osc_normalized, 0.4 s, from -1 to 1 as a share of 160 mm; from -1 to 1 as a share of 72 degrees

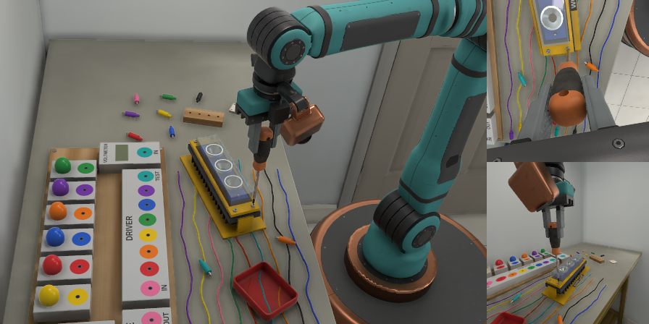R 540 194 231, 0 0 -100, -93 -37 0, 30. Camera 772 1084 971, -17 -74 -65, -99 13 10

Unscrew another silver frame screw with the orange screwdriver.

[0.009, -0.005, -0.003, 0.007, -0.004, -0.660, 0.62]
